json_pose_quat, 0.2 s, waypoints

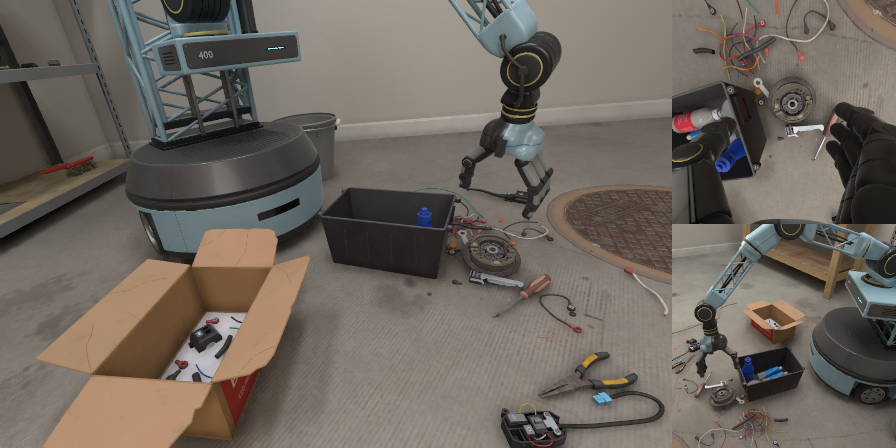R 776 297 208, -17 17 -97, 98 13 -15, 129, tips 0 -77 176, 30 75 178, 0 75 178, -30 75 178. Camera 1108 -442 532, -70 55 -45, 65 75 -9
{"arm": {"position": [0.776, 0.297, 0.208], "rotation": [0.124, -0.660, -0.741, -0.007], "gripper": 0.129, "thumb": [0.000, -0.077, 0.176], "index": [0.030, 0.075, 0.178], "middle": [0.000, 0.075, 0.178], "ring": [-0.030, 0.075, 0.178]}}

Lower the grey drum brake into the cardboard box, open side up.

{"arm": {"position": [0.775, 0.297, 0.190], "thumb": [0.000, -0.077, 0.175]}}
